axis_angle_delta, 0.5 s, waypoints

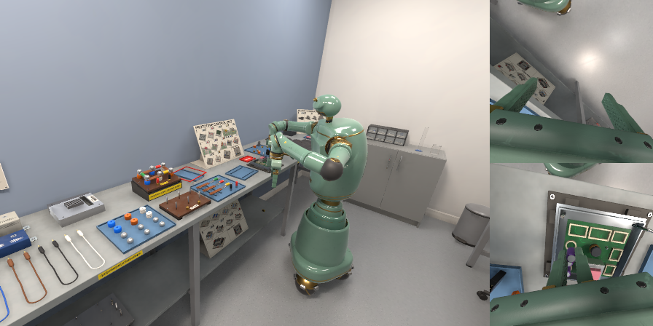R 424 -200 73, 1 1 -100, 19 98 1, 14. L 433 331 123, 1 0 -100, -1 100 0, 110. Base. Camera 535 1407 627, 4 -93 -37, -100 -7 7

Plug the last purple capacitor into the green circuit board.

right position: 0.0 0.0 -0.5; rotation: 0.77 -0.63 -0.12 0.1; gripper: 0.0
base: 0.0 0.0 0.0
